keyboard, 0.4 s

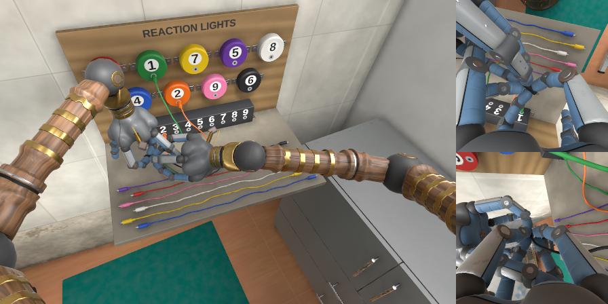R -179 648 513, -91 34 22, 7 67 -74, 12, tips 0 -16 179, 16 0 179, 0 16 179, -15 0 180. L -210 660 521, 19 98 -5, -24 0 -97, 7, tips 0 13 162, 122 0 175, 0 -13 162, -121 0 175. Base. Camera 821, 3 77 64, 100 -4 0

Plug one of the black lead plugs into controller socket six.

R> x12 thumb 0 1 0 index -8 0 0 middle 0 -8 0 ring 3 0 0 L> x7
